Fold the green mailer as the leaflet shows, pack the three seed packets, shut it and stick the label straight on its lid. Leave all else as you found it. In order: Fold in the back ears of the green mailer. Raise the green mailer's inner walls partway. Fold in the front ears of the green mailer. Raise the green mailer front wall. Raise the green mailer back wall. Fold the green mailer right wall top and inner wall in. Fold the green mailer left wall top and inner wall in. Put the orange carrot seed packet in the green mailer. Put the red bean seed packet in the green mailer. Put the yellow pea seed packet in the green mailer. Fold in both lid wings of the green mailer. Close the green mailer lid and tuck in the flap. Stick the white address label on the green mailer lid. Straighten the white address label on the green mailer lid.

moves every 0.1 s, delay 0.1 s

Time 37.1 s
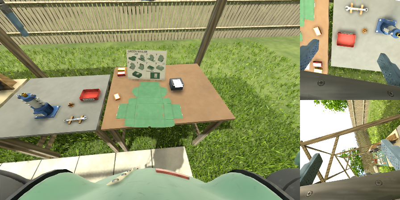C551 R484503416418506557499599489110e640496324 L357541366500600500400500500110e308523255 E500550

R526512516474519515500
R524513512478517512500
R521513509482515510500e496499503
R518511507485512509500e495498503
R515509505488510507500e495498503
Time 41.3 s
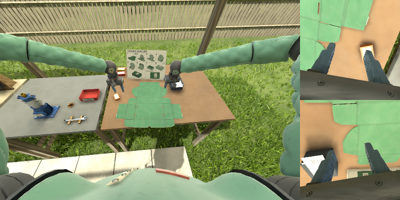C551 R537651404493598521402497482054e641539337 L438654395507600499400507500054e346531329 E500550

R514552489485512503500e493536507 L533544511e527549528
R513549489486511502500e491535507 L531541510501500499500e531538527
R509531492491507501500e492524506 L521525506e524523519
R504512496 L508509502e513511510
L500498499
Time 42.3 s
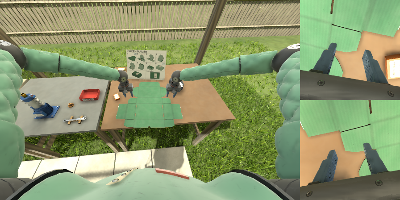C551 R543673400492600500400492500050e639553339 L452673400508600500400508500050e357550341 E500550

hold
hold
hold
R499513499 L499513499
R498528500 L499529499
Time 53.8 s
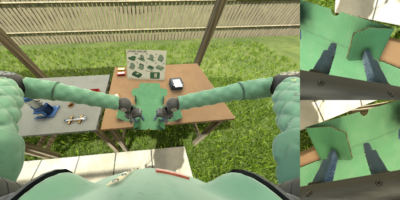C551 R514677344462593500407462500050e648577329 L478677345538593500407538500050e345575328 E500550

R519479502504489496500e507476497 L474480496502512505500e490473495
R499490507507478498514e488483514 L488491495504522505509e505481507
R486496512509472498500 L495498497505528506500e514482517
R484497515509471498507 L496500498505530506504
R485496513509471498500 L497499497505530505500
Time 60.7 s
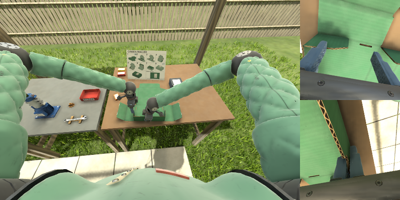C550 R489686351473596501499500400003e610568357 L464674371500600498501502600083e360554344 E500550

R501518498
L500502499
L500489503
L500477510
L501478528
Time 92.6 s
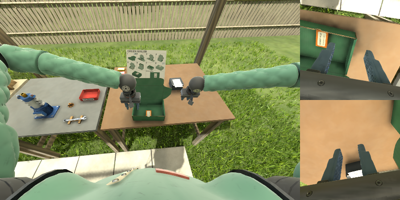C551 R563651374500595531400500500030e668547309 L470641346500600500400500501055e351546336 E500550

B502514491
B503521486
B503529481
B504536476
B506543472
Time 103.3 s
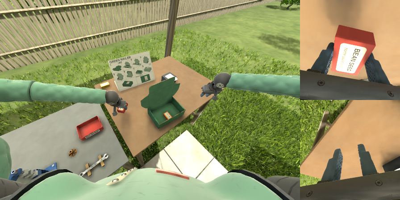C551 R602650382500595531400500500030e684550281 L444673368506595532402500520054e331569315 E500550

L539486459500487499500
L540484461500486500500
L541483464500487500500
L544481470500487500500e544516537
L548481474499487500500e553516540
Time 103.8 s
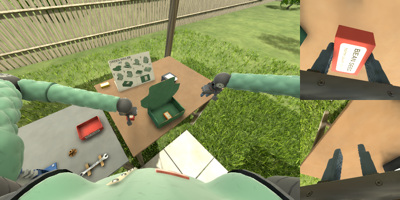C551 R602650382500595531400500500030e684550281 L464666349499594533400500496054e345578329 E500550

L551482485500487500500e557515540
L553486495500487500500e560516537
L553492507500487500500e562515533
L551498517500487500500e558514527
L548503525500487499500e554514521
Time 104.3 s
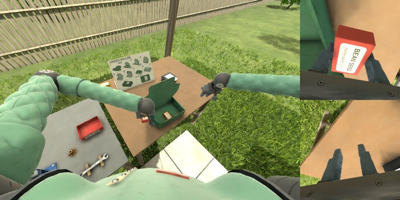C551 R601650382500595531400500500030e683550281 L491659343491595531404500473054e374586348 E500550

L544506529500487499500e549514516
L541509533501487499500e547514513
L538511533501488500500e544513511
L524507522501492500500
hold
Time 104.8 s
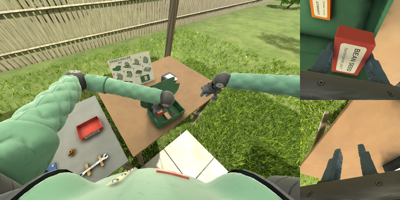C551 R601650382500595531400500500030e683550281 L514663358484595528413500451054e398593356 E500550

hold
hold
L498499499
hold
L499500500
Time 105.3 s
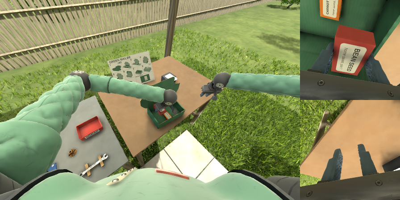C551 R601650382500595531400500500030e683550281 L516664360483595528414500449054e401593356 E500550

hold
L498499499
hold
hold
L496520502
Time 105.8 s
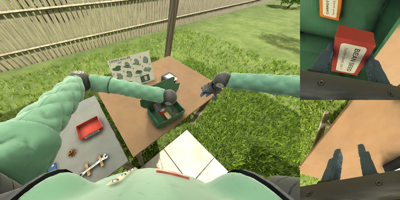C551 R601650382500595531400500500030e683550280 L516664360483595528414500449054e400594356 E500550

L495541506e501520493
L494552505e502524492
L496544504e504521493
L497534500e505517495
L499519499
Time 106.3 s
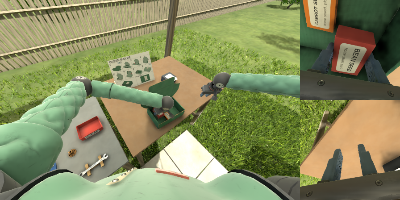C551 R601650382500595531400500500030e683550281 L514683363483595528414500449054e400602353 E500550

L500507499
L500501498500500500512
hold
hold
hold
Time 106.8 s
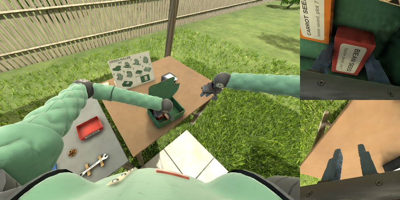C551 R601650382500595531400500500030e683550281 L514688363483595528414500449065e401604352 E500550

L499496499
L499484499
L499469499e499486505
L500455497e498479508
L499448495e498475509
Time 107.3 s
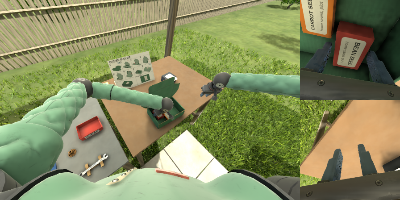C551 R601650382500595531400500500030e683550281 L514682363483595528414500449066e400602353 E500550

L493457491499502500500
L484470488499505500500
L468482482499509500500
L455487477498511500500e456485488
L448488477498513501500e450481485
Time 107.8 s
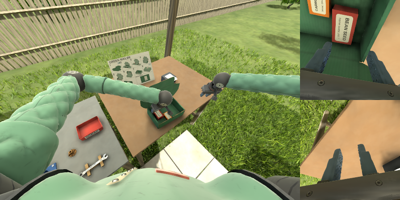C551 R600650382500595531400500500030e682550281 L508664358485595528411500455066e391592354 E500550

L446487479498513501500e447479481
L447488484498513501500e446479477
L446488490498513501503e443477472
L445489496498513501500e442477467
L444490502498513501500e443475463
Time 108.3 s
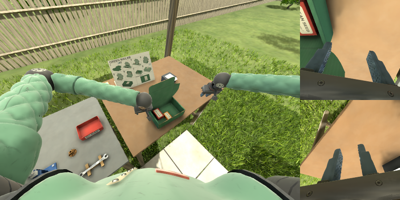C551 R601650382500595531400500500030e683550281 L481658349491596528403498477068e363581343 E500550

L445492511497513501500e447476461
L446494520497514501500e453476461
L451497528498514500500e461479464
L455499535498513500500e470482470
L459502539498513501500e478486477
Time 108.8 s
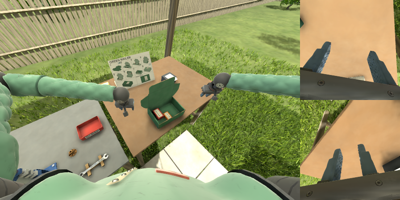C551 R602650382500595531400500500030e684550281 L455655357497597526400496501069e337569323 E500550

L463504542498513501500e485489484
L465506544499514500500e491492489
L467507545499513500500e496495495
L467508545498513501500e498495499
L466508545498513501503e502497503
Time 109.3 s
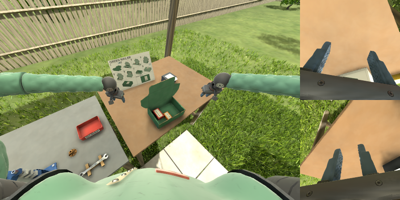C551 R602650382500595531400500500030e684550281 L436658379502597522403496525069e328563313 E500550

L466507544499514501500e503499504
L465508543499514501500e504499506
L465507542499513500500
L464507542498513500500
L464506541498513501500
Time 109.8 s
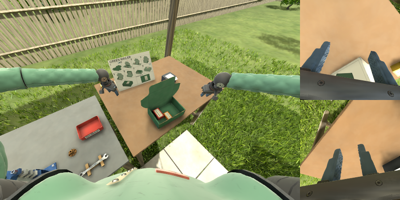C551 R602650382500595531400500500030e684550280 L419662402506598518412496547072e328561313 E500550

L462506542499514501500
L462506541499514501500e513506515
L461505541499514501500e516505519
L463505539499513501500
L462506540498513501500
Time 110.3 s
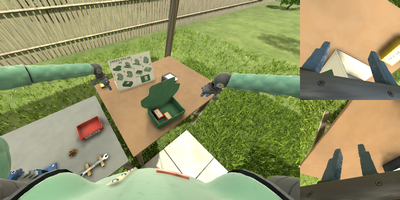C551 R602650382500595531400500500030e684550280 L400667424509599513426498567072e332563317 E500550

L462505542498513501500
L463506541499513501500e528516527
L463507541499513501500e533517530
L467507538499513501500e537519532
L480504524e529517525
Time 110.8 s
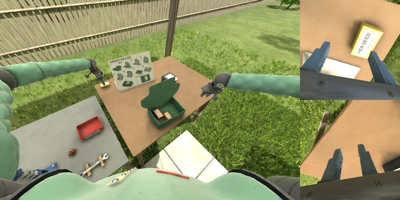C551 R602650382500595531400500500030e684550280 L381670446510599507444500583072e342569327 E500550

L492501509500503500500e518508513
L499498499e511505509
Le510505507
hold
hold
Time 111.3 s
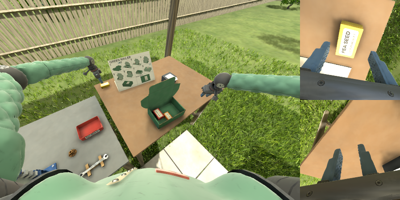C551 R602650381500595531400500500030e684550279 L376671452511599506450501586072e347571331 E500550

hold
hold
hold
L501498499
hold
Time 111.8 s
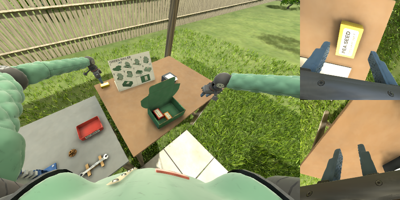C551 R602650382500595531400500500030e684550280 L376672452511599506450501586072e347571331 E500550

hold
hold
L503514498500501500500
L505529498500501500497
L506537499
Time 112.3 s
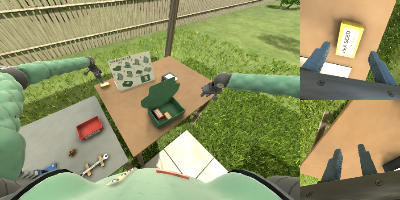C551 R602650382500595531400500500030e684550280 L376673452511599506450501587072e348572332 E500550

L504532501501500500500
L503523500501500501497e520518512
L501515499e518512511
L500504499501500500497
hold
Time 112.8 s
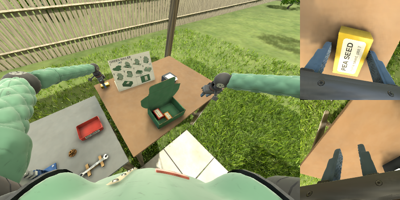C551 R602650381500595531400500500030e684550279 L379689452510599506451500587067e353580334 E500550

L500499499500500500497
hold
L500499499500500500497
hold
L499498498500500500497
